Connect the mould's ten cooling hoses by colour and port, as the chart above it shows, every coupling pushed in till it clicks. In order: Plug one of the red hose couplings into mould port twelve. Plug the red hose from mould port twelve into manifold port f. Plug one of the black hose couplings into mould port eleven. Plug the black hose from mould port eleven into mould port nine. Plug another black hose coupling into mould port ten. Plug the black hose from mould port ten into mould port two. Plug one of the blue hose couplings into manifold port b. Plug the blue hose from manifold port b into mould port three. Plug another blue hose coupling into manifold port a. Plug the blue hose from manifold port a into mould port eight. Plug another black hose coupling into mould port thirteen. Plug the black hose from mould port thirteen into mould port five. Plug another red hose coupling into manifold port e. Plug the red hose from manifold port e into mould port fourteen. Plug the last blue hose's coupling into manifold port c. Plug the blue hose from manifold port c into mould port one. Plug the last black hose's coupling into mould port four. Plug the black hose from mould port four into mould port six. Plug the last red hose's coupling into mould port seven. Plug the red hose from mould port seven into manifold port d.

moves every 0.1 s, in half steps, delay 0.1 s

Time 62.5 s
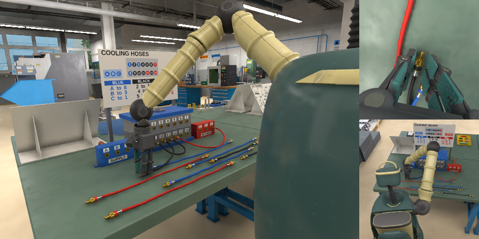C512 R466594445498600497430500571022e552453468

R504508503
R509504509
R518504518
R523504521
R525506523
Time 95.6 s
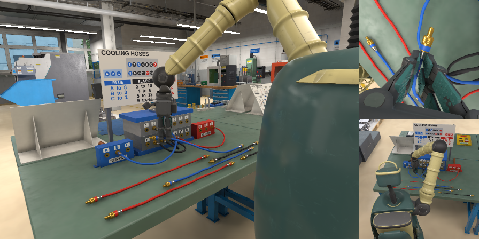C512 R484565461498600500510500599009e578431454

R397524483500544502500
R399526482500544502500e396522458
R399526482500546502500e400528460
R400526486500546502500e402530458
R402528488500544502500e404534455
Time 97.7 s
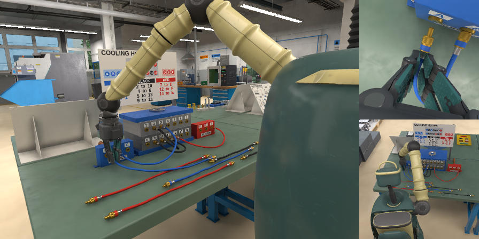C512 R433586457498600503576500565009e524451436

R493500511498500498500
R491500509
R491498509
R491498511
R490500513
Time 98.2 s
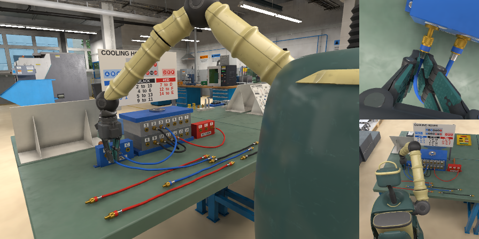C512 R431586460499600501576500565009e523453438

R488500516
R484500518
R483500522
R486502518
R488500516
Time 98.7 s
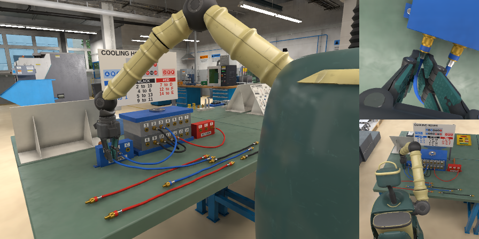C512 R429586462501600500576500565009e522455440

R495500507
R500500502
R500500500
hold
hold
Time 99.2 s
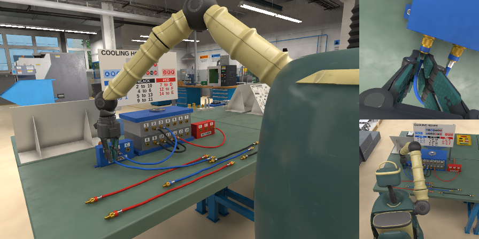C512 R429586462499600501576500565009e522455439

R500500500502500500514
R500500500502500500512
hold
R500498500
R504488498
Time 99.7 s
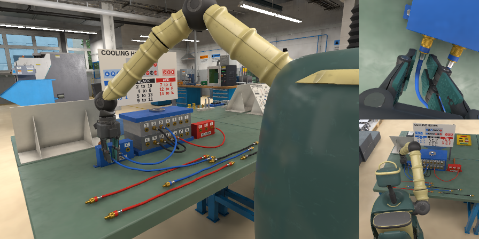C512 R429586462500600501576500565021e522455439

R507468493
R523454493500508500500
R548450496500520500500
R571456503500530502540
R588466509500538500540e560444482
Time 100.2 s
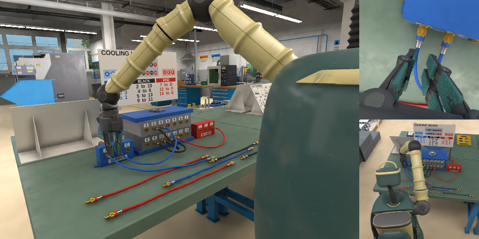C512 R436576461499600502582500557022e531444434

R598474514500544500540e560448480
R600478514500546500524
R600478514500546498500
R600478512500544498500
R600478514500544498500
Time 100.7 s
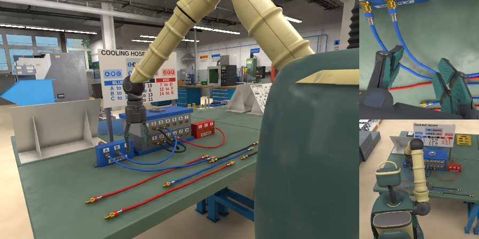C512 R460570464499600502597501524064e544433429

R602478514500544498500
R600478514500544498500
R600478514500546498500
R600480514500546498500
R602484514502544498500
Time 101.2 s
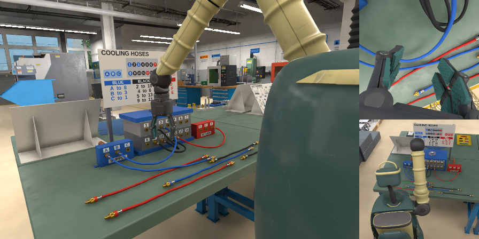C512 R487565468500600502599501483064e558423419

R598498514502544498500e533480472
R592518513500542498500e518490486
R584540514500542498500e498500496
R578560512500544498500e479510509
R570568509500544498500e468516520
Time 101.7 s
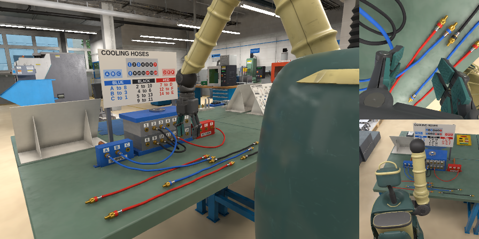C512 R514569472501600502581501442064e564419414

R562570508502540498500e465520527
R547562506502534498500
R529550503500526498500
R512532501500516498500
R504514500
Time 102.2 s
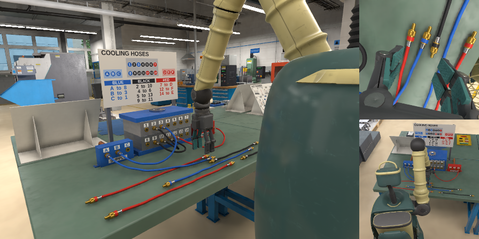C512 R527584474502600502560500420064e558423421

hold
R500498498
hold
hold
hold
R498500498
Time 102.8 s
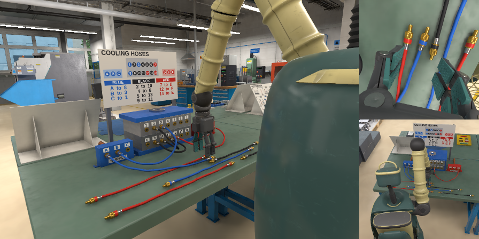C512 R527586474503600502558499419064e556424421

hold
R498500500
hold
hold
R513502510500502500460
R527506523500502500460
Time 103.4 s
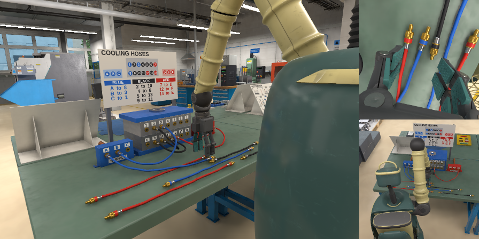C512 R527586474503600502558500419064e556424421

R539508536500502500462
R546510543
R552510548
R554512548502502500500
R550512544
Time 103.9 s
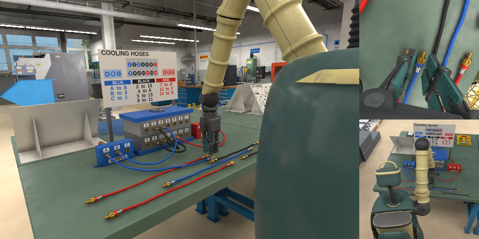C512 R537588484503600501557499418022e561425430

R541514537
R525522523
R511532511
R502530504
R500520498
